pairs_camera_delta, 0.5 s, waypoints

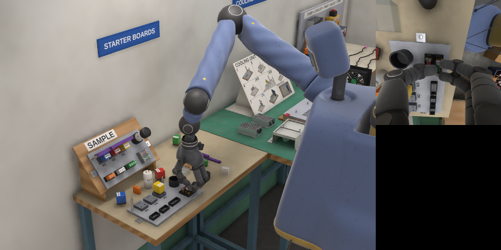R 8 235 1827, 1 90 45, 79 27 -55, 3, tips 0 -14 158, 15 11 160, -15 11 160. Camera 1069, -1 -89 -45

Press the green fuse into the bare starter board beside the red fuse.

position x=+0 y=+12 z=+4 rotation rx=-0.9 ry=+0.2 rz=+1.3 grip=-2 thumb thumb_x=+0 thumb_y=+4 thumb_z=-2 index index_x=+0 index_y=-3 index_z=-1 middle middle_x=+0 middle_y=-3 middle_z=-1
